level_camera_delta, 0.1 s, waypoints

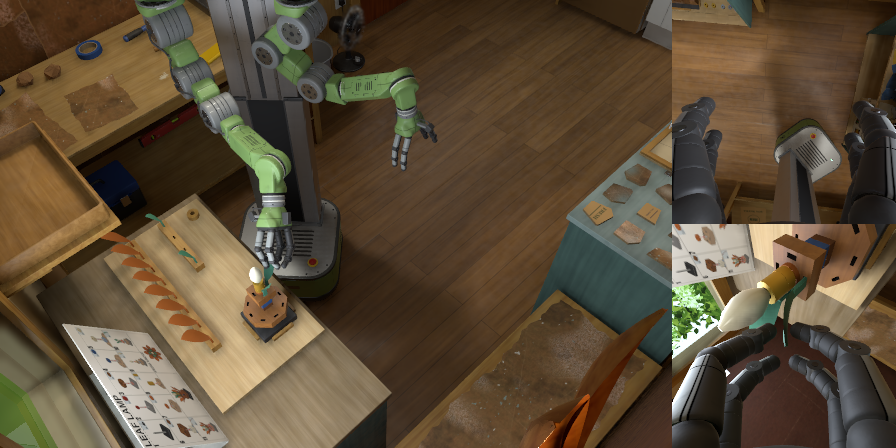R -239 1279 842, -2 65 -76, 55 64 53, 12, tips 18 -14 146, 18 14 146, -18 12 146, -18 -12 146. L 163 1334 1279, 18 98 -10, -70 5 -71, 126, tips 18 74 147, 18 -74 147, -18 -74 147, -18 74 147. Base. Camera 1540, -5 80 60, 100 6 0

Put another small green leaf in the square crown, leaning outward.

R500499500500500500501t500500500i500501500m500500500r500498500 L500500500 B500501500
